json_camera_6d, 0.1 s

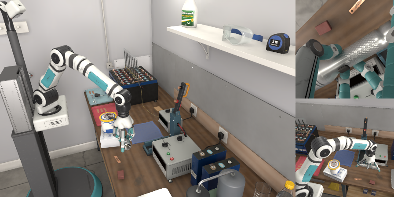R -128 221 1250, -1 90 43, 95 -13 28, 26, tips 0 -21 147, 100 -33 140, 12 17 146, -12 17 147, -99 -32 140. Camera 950, -4 -89 -45
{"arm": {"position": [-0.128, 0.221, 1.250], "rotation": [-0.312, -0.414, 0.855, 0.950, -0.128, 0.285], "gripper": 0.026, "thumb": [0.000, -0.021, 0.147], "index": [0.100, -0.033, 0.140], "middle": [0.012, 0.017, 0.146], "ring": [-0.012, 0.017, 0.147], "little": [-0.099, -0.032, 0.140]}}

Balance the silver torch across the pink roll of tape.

{"arm": {"position": [-0.150, 0.178, 1.279], "rotation": [-0.312, -0.422, 0.851, 0.950, -0.124, 0.287], "gripper": 0.011, "thumb": [0.000, -0.005, 0.138], "index": [0.100, -0.032, 0.140], "middle": [0.007, 0.005, 0.140], "ring": [-0.006, 0.004, 0.140], "little": [-0.096, -0.031, 0.141]}}
